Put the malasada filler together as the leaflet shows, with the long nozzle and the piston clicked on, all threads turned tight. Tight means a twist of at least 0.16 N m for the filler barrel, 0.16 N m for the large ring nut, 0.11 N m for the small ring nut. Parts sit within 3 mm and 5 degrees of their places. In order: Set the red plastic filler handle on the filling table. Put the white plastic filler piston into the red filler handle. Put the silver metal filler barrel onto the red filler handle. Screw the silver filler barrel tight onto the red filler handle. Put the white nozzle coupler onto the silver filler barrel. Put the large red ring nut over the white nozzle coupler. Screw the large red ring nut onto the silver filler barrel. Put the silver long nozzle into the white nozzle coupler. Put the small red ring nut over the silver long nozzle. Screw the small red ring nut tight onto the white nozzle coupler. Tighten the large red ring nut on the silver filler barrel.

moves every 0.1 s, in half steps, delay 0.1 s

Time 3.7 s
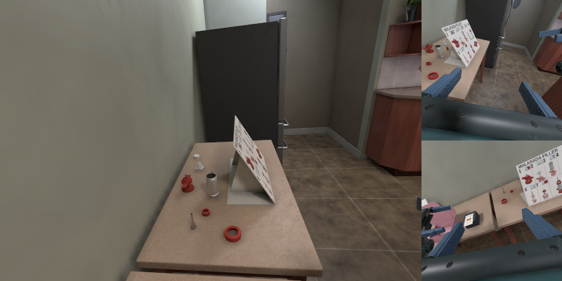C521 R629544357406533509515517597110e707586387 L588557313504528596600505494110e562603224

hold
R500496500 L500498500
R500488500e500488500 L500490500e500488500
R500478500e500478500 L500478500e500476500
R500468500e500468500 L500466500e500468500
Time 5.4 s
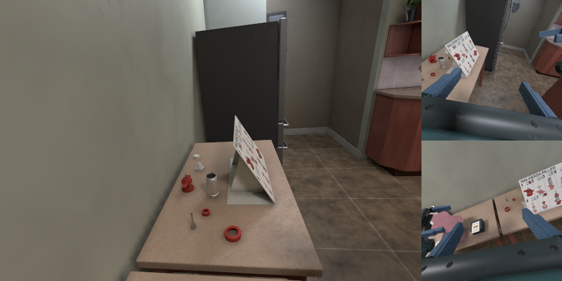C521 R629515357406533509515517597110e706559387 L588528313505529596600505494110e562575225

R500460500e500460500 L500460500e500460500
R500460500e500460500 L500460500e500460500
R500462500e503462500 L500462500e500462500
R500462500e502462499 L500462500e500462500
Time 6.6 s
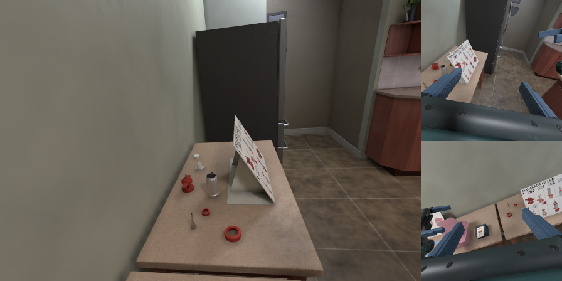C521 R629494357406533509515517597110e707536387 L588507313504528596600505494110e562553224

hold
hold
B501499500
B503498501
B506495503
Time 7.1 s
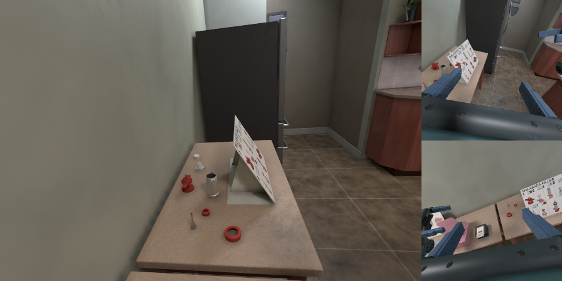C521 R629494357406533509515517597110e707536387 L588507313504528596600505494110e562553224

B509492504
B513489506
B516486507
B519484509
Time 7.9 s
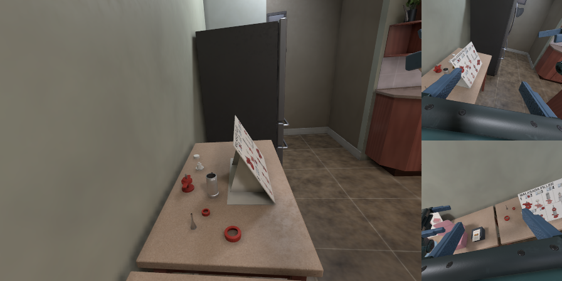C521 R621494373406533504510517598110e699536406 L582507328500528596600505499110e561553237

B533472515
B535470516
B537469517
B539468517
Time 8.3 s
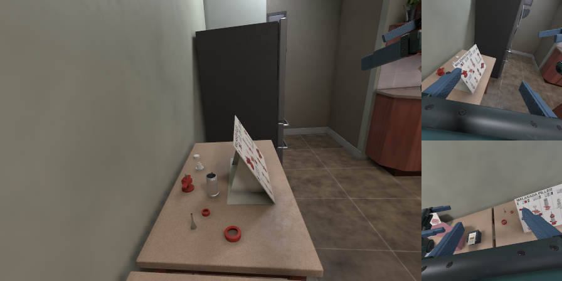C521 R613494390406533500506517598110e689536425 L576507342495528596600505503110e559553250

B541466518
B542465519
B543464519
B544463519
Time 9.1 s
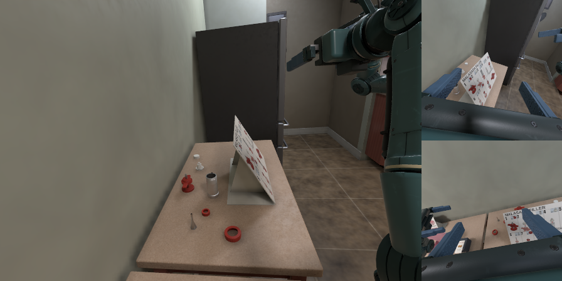C521 R587494430406533489494517598110e659536473 L557507378484528595599505515110e551553284

B545463520
B544463520
B544464520
B543464519
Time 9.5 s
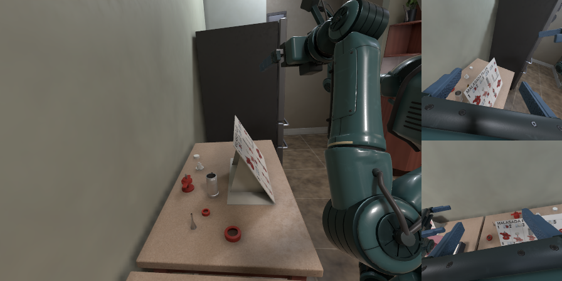C521 R572494449407533483488517598110e641536497 L545507396478528593598505521110e545553301

B542465519
B540466518
B538468517
B536470516
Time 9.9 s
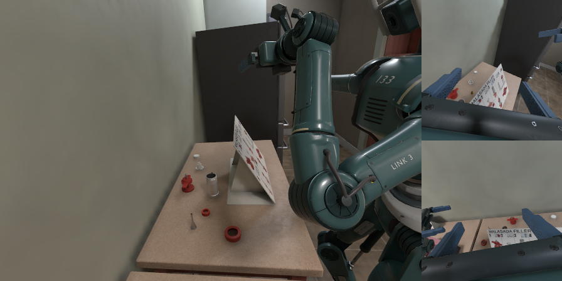C521 R558494466408533477482517597110e623536518 L533507411473529592596505527110e538553317

B534472515
B532473514
B530475513
B527477512
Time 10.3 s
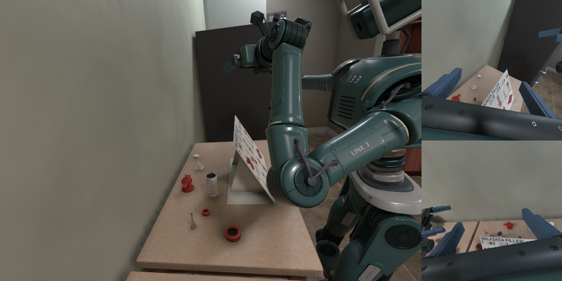C521 R545494479410533473478517596110e608536535 L523507423469528591595505531110e532553330

B524480511
B521483510
B518485508
B514487506
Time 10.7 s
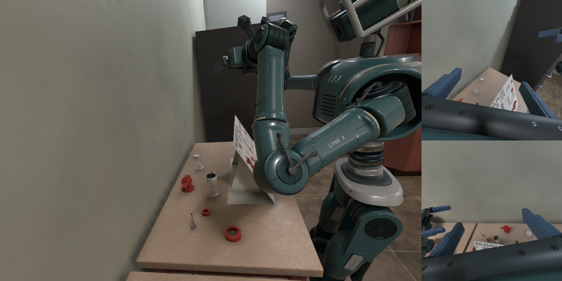C521 R535494488410533470475517595110e596536546 L515507431466529590594505534110e528553339

B511490505
B508493504
B505496502
hold
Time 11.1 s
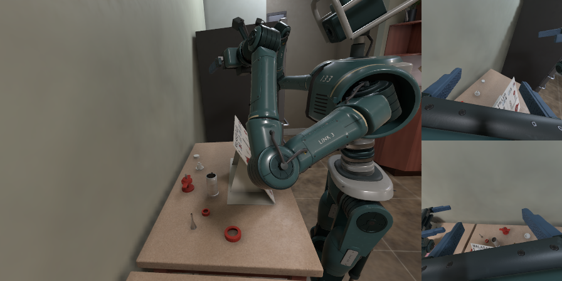C521 R531494492411533469473517595110e590536552 L512507435464529589593505536110e525553343

hold
hold
E506510
E520535
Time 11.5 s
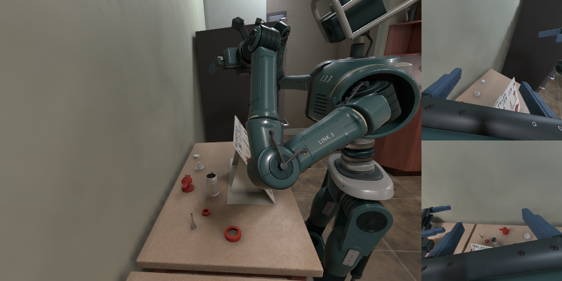C521 R532494492411533469473517595110e590536552 L512507435464528589593505536110e525553344

E537564
E547583
E545579
E531555
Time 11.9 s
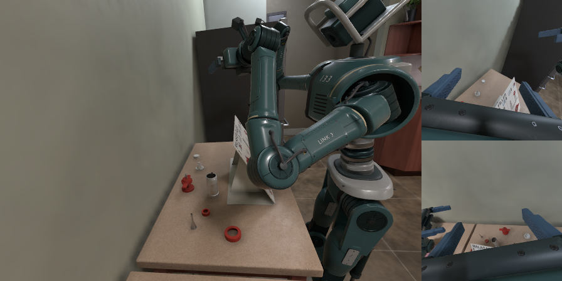C521 R531494492411533469473517595110e590536552 L512507435464528589593505536110e525553344

hold
hold
hold
hold
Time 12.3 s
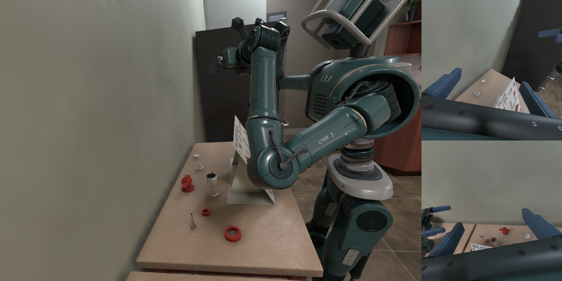C521 R531494492411533469473517595110e590536552 L512507435464528589593505536110e525553344

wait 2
L488518499496500498496
L474540501492498496488
L460562500490496494500
L450576500488496491487
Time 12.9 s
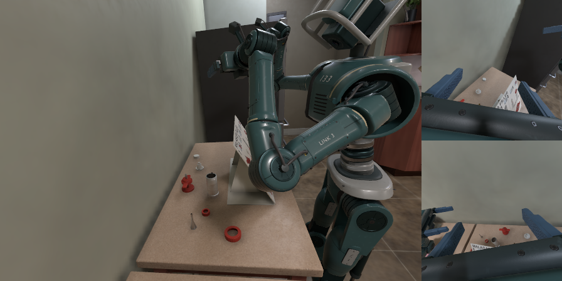C521 R531494492411533469473517595110e590536552 L509511435465532588593505536101e526555343

L444584499484496491500
L442588497484496491490
L442590495485494489500
L440590495484494489490
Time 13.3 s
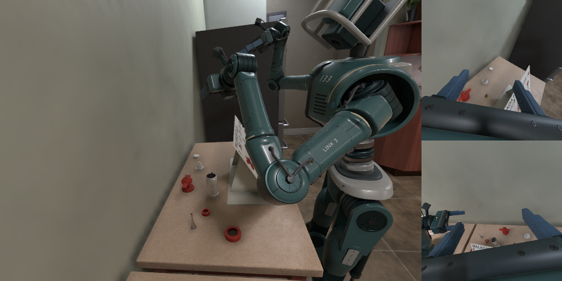C521 R531494492411533469473517595110e590536552 L498530435465543583592502538080e530561340

L442590495483494489500
L444592497482494491494
L446592503484494491500
L449592510485494489497
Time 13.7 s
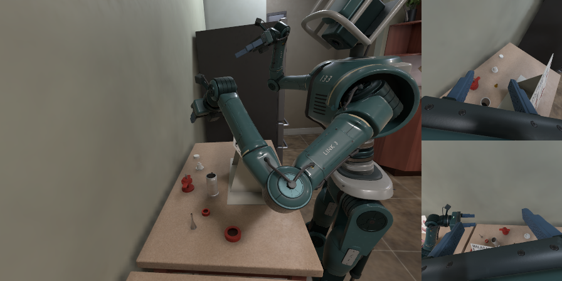C521 R531494492411533469473517595110e590536552 L485550434465556575591500542065e532565340

L453592520482494491500
L455590528482492491500
L458588534484492491500
L462588538484494491500
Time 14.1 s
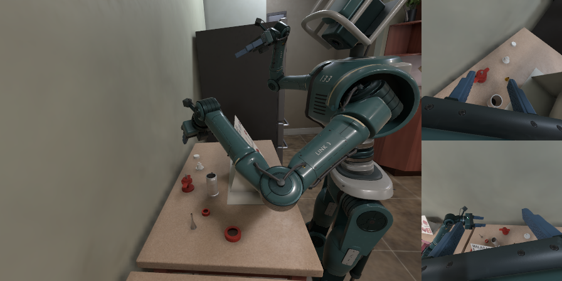C521 R531494492411533469473517595110e590536552 L474571438467568566589499546062e530568347

L464588540484494491500
L464588542484492491500
L464588542482492493500
L464586540482492493500
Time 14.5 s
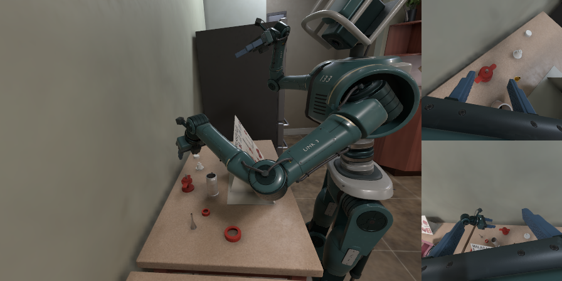C521 R531494492411533469473517595110e590536552 L466591447469577555586498550062e527570360

L466578536484492493500
L470570533488494493500
L481556521492496496500
L489540512
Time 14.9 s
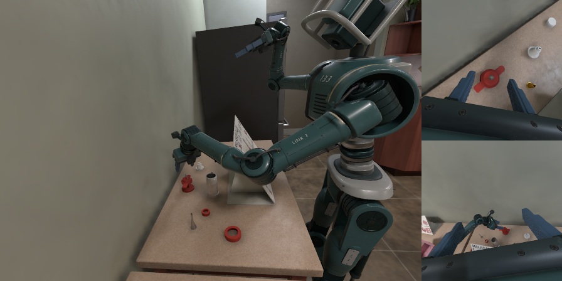C521 R531494492411533469473517595110e590536552 L458609455472585544584499555062e525569377

L496518504
L500506500
hold
hold
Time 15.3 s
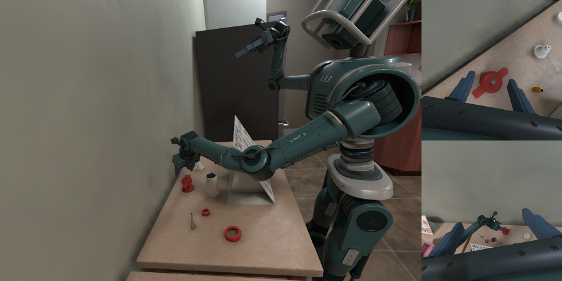C521 R531494492411533469473517595110e590536552 L457615457472586543583500555062e526570380

hold
hold
L504512502
L508524502498500500496e510516506
L508532502
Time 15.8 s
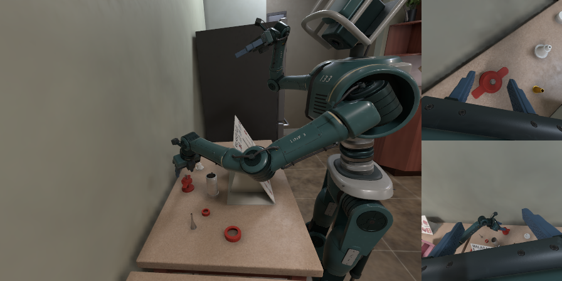C521 R531494492411533469473517595110e590536552 L458617457472586542583500555062e526570380

L504534502500500500495
L500528500
L500520500
L500510500
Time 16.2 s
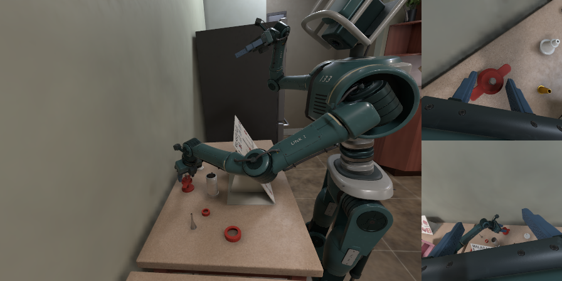C521 R531494492411533469473517595110e590536552 L458623457472586542583500555055e528573382

hold
hold
L500500500500500500493
hold
hold
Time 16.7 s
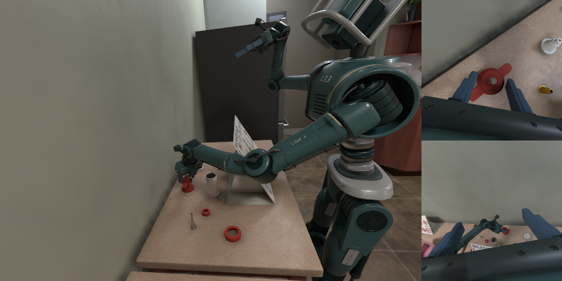C521 R531494492411533469473517595110e590536552 L458624457472586542583500555051e528573382

L500500500500500500493
hold
L500500500500500500493
hold
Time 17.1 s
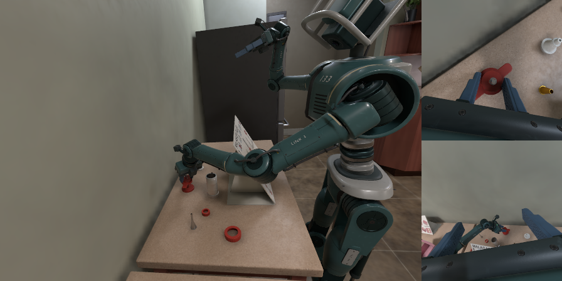C521 R531494492411533469473517595110e590536552 L458624457472586542583500555038e528573382

L500500500500500500493
hold
L500500500500500500493
L500488500
L500468500
L500442500
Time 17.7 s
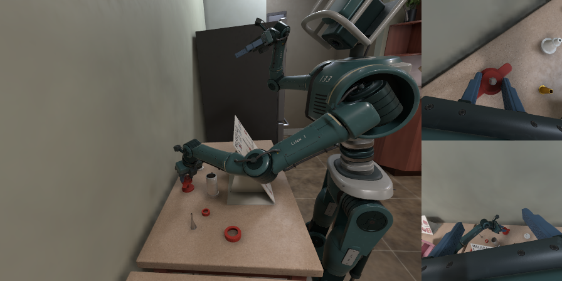C521 R531494492411533469473517595110e590536552 L459623457472586542583500555037e528573382

L500420500
L504408496
L511406486500502500500
L522428463500506500500
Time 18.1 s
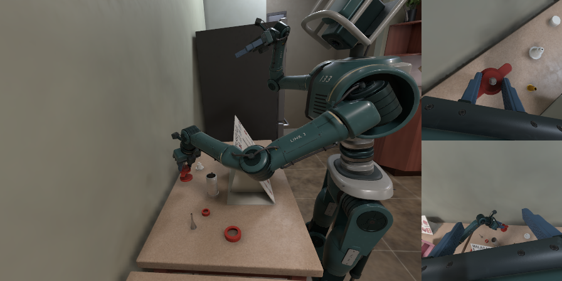C521 R531494492411533469473517595110e590536552 L459607457472586542583500555037e525568379

L537466434500510498500
L548498414500512498500
L552508410498512498500
L554510411498512498500e536522408
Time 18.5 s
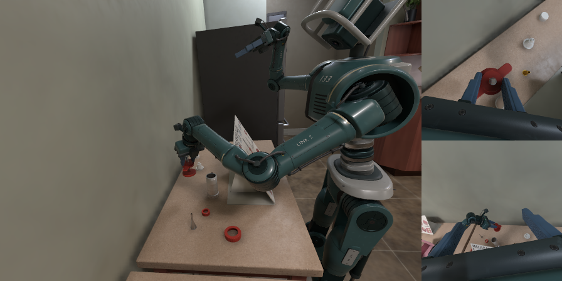C521 R531494492411533469473517595110e590536552 L466597444474586544586500550037e526569363

L554512411500512498500
L554512413500512498500
L558510413500514500500
L564510417500514500500
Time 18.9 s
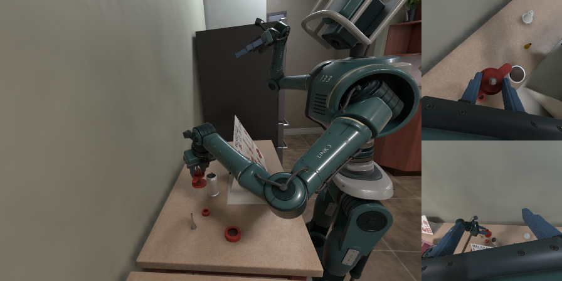C521 R531494492411533469473517595110e590536552 L478599424479587545590500543037e535572342

L570512423500514498500
L575510430500514498500
L583510438500512498500
L589510444500512500500
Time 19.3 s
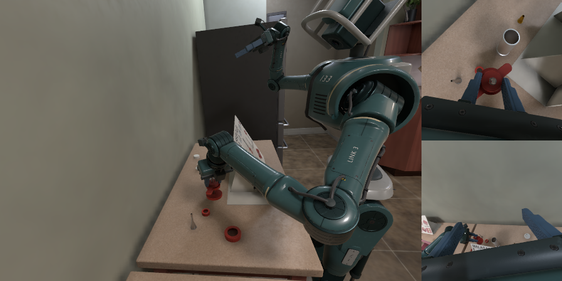C521 R531494492411533469473517595110e590536552 L493601407483587547594500533037e547568322

L591510446500514500500
L591510448500514498500
L591510448500512498500
L585516444500512500500
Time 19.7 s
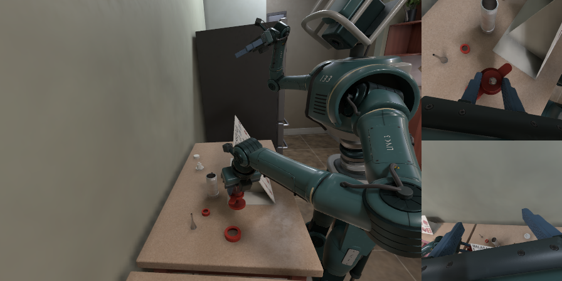C521 R531494492411533469473517595110e590536552 L513603395488587549597500524037e562552306

L573528439502514500500
L558544451502512500500
L545560474500506500500
L536562494
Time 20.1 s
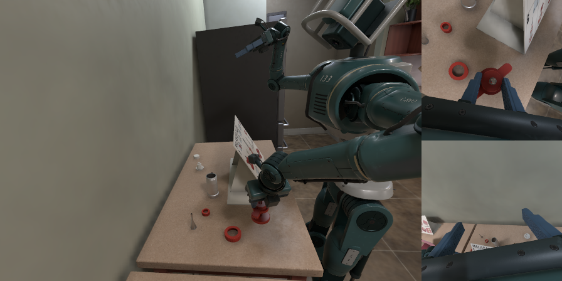C521 R532494492411533469473517595110e590536552 L530610383492586550599500515037e568523301

L526548503
L516528503
hold
hold
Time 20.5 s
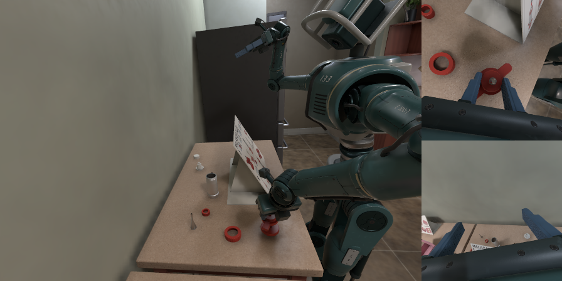C521 R531494492411533469473517595110e590536552 L536620383493586550599500514037e568529301

hold
hold
L500500502
L498500502
hold
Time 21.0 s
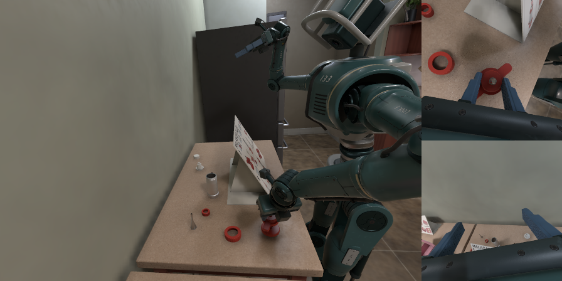C521 R531494492411533469473517595110e590536552 L536620383493586550599500514037e568529301

hold
hold
L500508500
L500516500
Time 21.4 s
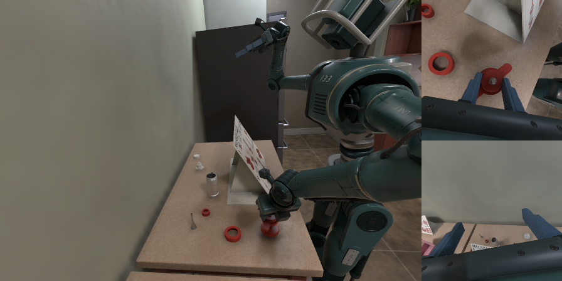C521 R531494492411533469473517595110e590536552 L536620383492586550599500514037e568529301

L502516498
L502512500
L500508500
L500506500500500500522
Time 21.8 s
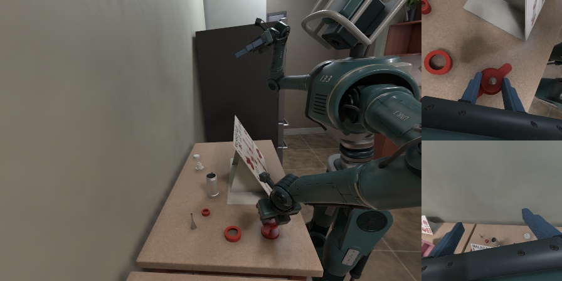C521 R531494492411533469473517595110e590536552 L536624383493586550599500514037e568533301

hold
hold
hold
L500500498
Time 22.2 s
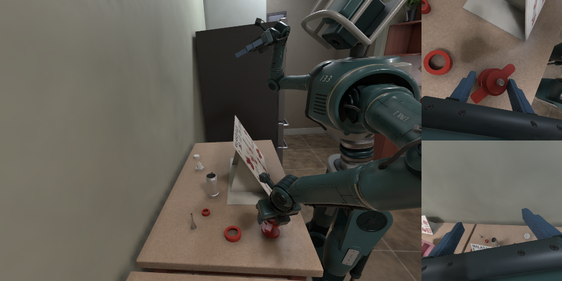C521 R531494492411533469473517595110e590536552 L536624383493586551599500514059e568533301

L496484498
L490464498
L474446495498494500500
L458438492496486498503
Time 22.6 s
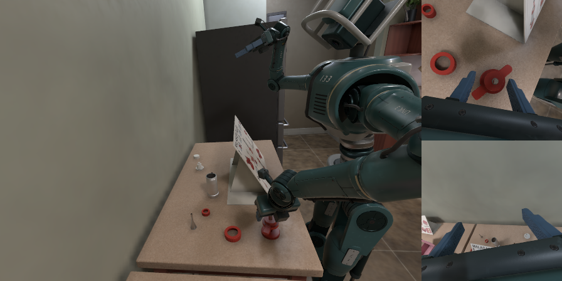C521 R531494492411533469473517595110e590536552 L534619383492586550599500515059e568529301

L437446487494476496500
L419456482494470496504
L413460480494466496500
L411462480494466498500
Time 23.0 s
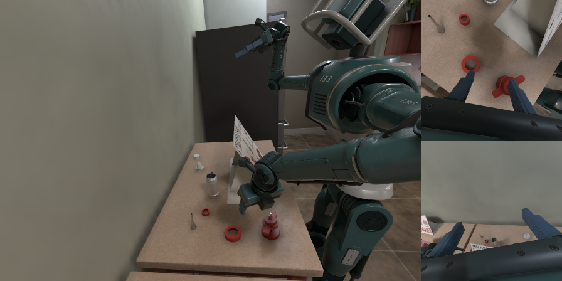C521 R531494492411533469473517595110e590536552 L519607379486589544594498534063e568525301

L411464480496468498500
L411464480496468498503
L411464480496468500500
L411464480498468502500
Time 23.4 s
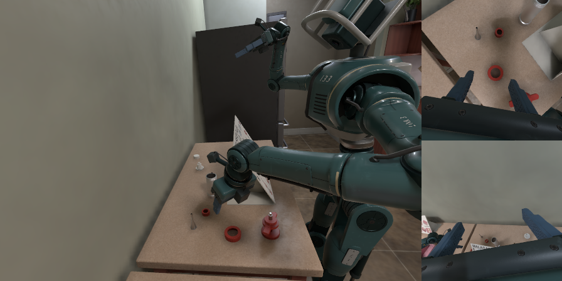C521 R531494492411533469473517595110e590536552 L499599375478590536583498556066e566539302

L411464480498468502500
L413466480498468502503
L419470482498470502500
L429472485498474502500
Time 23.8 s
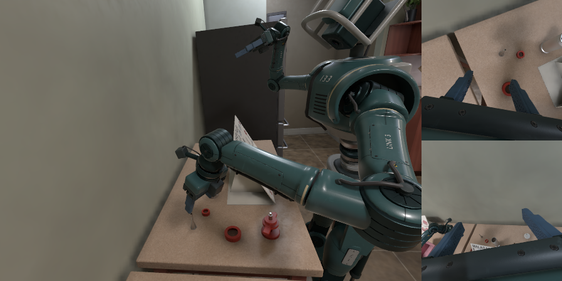C521 R531494492411533469473517595110e590536552 L479591370469591529567499575069e557554309

L447478487498480502500
L464484492500486502500
L482492495
hold
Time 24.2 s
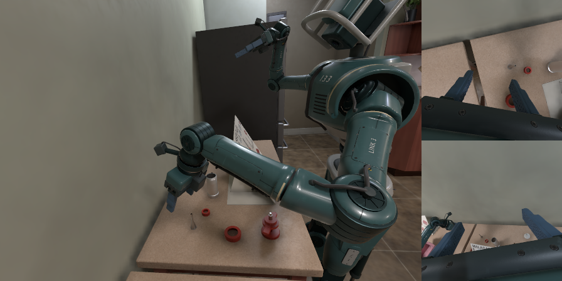C521 R531494492411533469473517595110e590536552 L469587368465591524556499583069e549558315

L500500500
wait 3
B500499501
B500495503
B501490505
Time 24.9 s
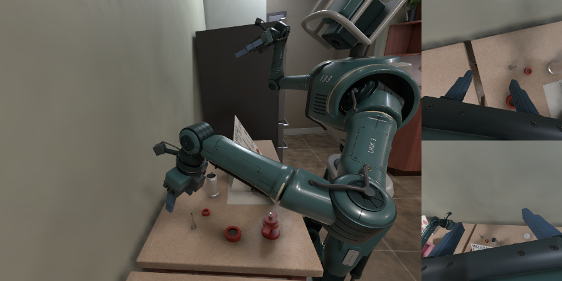C521 R531494492411533469473517595110e590536552 L469587368465591524556500583069e549558316

B501485508
B501481510
B501477513
B501473515
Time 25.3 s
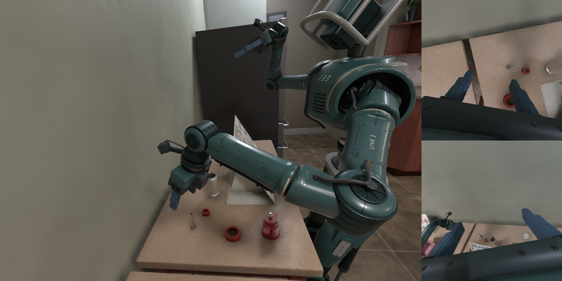C521 R531494496412533467471517594110e588536557 L471587370464591523554500584069e553558320

B502470516
B502467517
B502466519
B502465520
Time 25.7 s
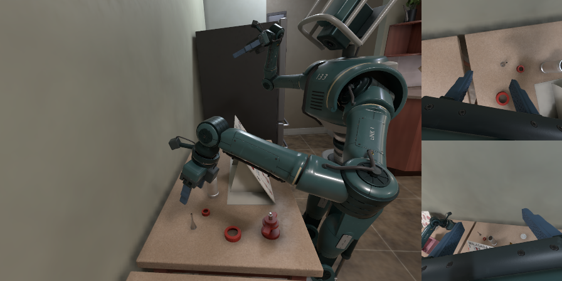C521 R531494504413533463466517593110e585536568 L477587376463591521550500587069e561558330

B502464520
B502464519
B502465519
B502467518
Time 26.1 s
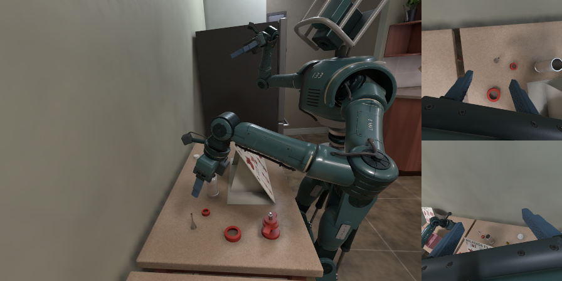C521 R530494514416533457461517590110e579536581 L484587382462591519544500590069e571558342

B502470517
B502472516
B501476514
B501480511
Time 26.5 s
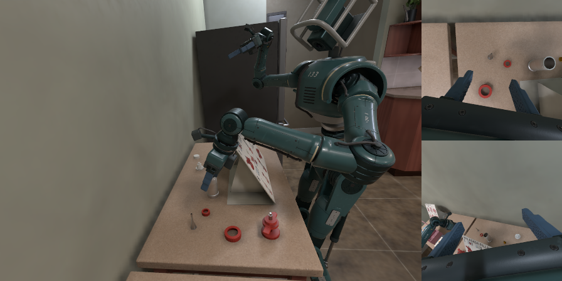C521 R528494522418533453456517588110e574536592 L490587389461591517539500592069e578558352

B501484508
B500488506
B500494504
hold
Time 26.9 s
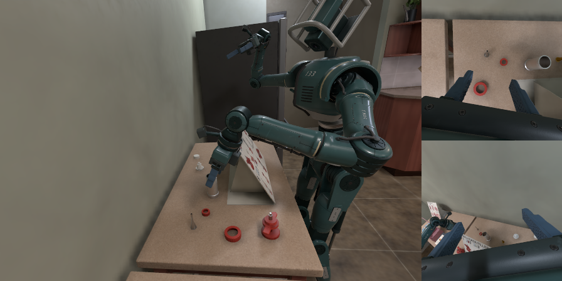C521 R527494527420533451453517587110e571536598 L493587392461591516537500593069e582558359

hold
hold
hold
R491520504501500498500
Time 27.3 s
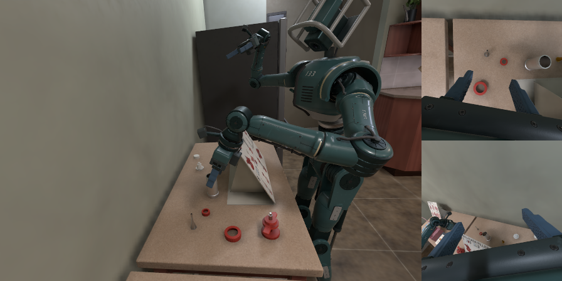C521 R527494527420533450453517587110e571536598 L493587392461591516537500593069e583558359

R479542502504502495495
R466562503505504491500
R457578505507504489493
R452590508507504489500
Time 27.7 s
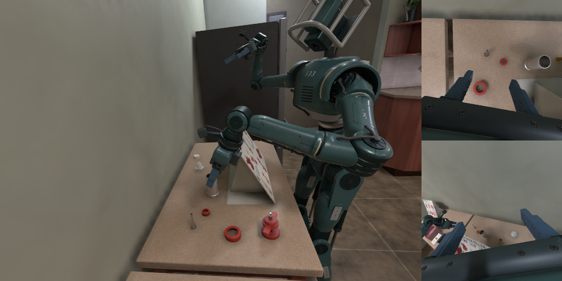C521 R523503527421537452455517588105e572541599 L493587392461591516537500593069e583558359

R452594510508506488496
R452594508508506488500
R450594507508504488496
R452596508508504488500
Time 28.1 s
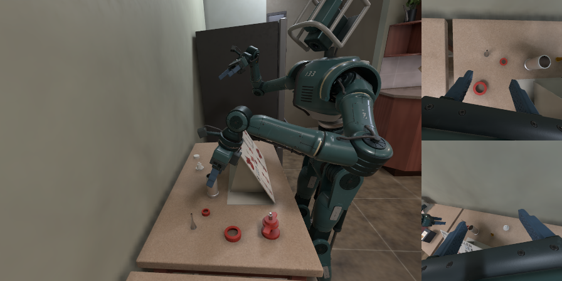C521 R512523529423547457460515590098e576551600 L493587392461591516537500593069e583558359

R454596508508506488496
R454594510508506488500
R454594510508506488497
R454596510508506488500
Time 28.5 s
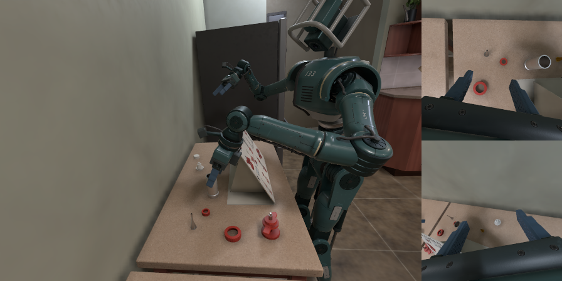C521 R502544531426557463464514592090e578558599 L493587392461591516537500593069e583558359

R454596510508506488496
R456594511508506488500
R458594511508506488496
R456594511508506488500
